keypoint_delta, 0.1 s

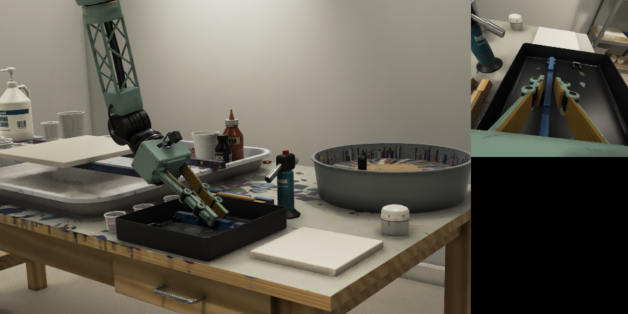R -68 415 1518, 64 58 -51, -63 0 -78, 27. Base. Camera 1236, -1 18 98, 100 4 0

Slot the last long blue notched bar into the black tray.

R503464513497501496502501503 B500500500
